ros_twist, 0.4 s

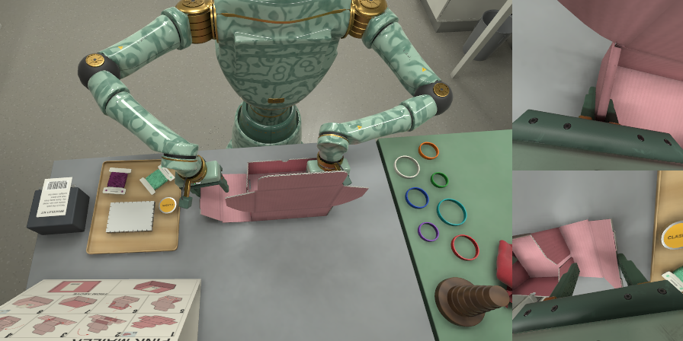R 524 -221 83, 0 24 -97, 1 -97 -24, 70. L 532 104 22, 34 1 -94, 1 -100 -1, 9. Base. Camera 883 -135 911, -44 4 -89, 7 100 2

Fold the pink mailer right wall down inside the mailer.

right_twist: {linear: {x: 0.006, y: -0.113, z: 0.009}, angular: {x: 0.52, y: -0.04, z: 0.00}}
right_gripper: {position: 0.022}
left_twist: {linear: {x: 0.000, y: 0.000, z: 0.000}, angular: {x: 0.00, y: 0.00, z: 0.00}}
left_gripper: {position: 0.000}
cmd_vel: {linear: {x: 0.000, y: 0.000}, angular: {z: 0.000}}
